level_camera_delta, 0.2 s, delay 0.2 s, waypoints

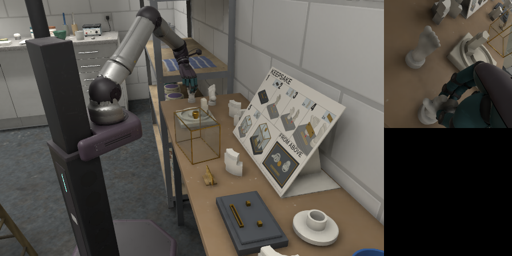R -19 497 1438, 0 100 0, 39 0 -92, 10, tips 16 33 124, 24 59 125, 6 58 125, -10 41 63, -21 40 56. Base. Camera 562, -2 45 90, 100 3 0

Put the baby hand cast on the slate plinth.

R498466491500500500490t502521492i499493497m499489494r500500497l500500498 B500500500
